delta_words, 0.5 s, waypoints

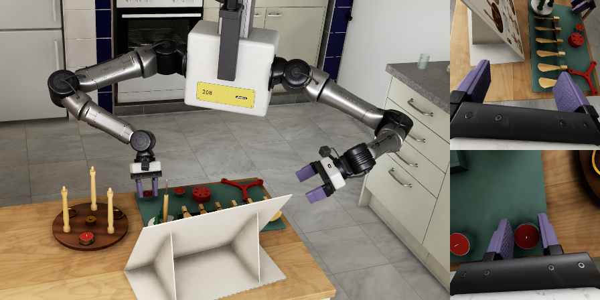R -164 1065 1539, 16 86 -49, -95 0 -32, 38. L 316 889 1378, -83 55 -12, -17 -5 98, 94. Base. Camera 1101, 4 50 87, 100 -9 0

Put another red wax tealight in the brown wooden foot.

R left 6 up 25 near 1 close 6 L right 0 B500500500
